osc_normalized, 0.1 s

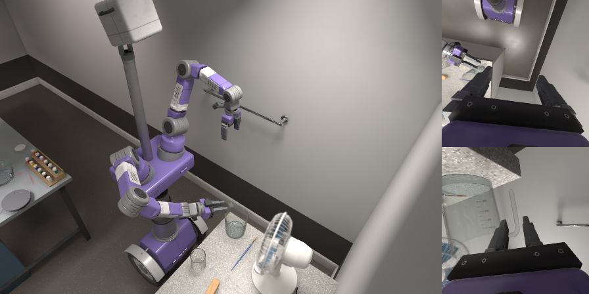R 473 40 105, 49 82 -31, -87 50 -4, 32. L 348 251 400, 0 0 -100, 0 100 0, 94. Camera 1015 -709 1378, -44 59 -68, 79 62 2

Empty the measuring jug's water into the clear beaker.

[0.026, 0.045, -0.016, 0.000, 0.000, 0.000, 0.32, 0.000, 0.000, 0.000, 0.000, 0.000, 0.000, -1.00]
